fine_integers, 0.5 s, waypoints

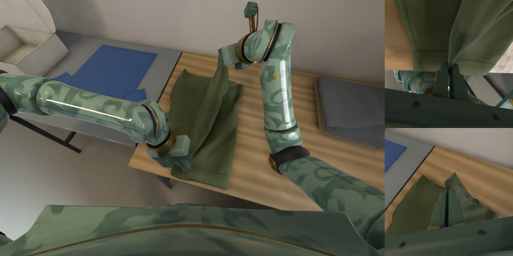R 626 -99 957, 72 28 -63, 40 -91 6, 2. L 287 26 826, -19 -39 -90, -9 -91 41, 5. Base. Camera 168 2 1270, 49 1 -87, 2 -100 0
62564,-9876,95723,-26670,-5989,-12785,248,28721,2573,82552,27151,-1762,-2361,485,0,0,0

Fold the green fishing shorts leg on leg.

62183,-11274,95766,-26729,-5879,-12799,0,28502,1623,82574,27077,-1991,-2397,0,305,600,144
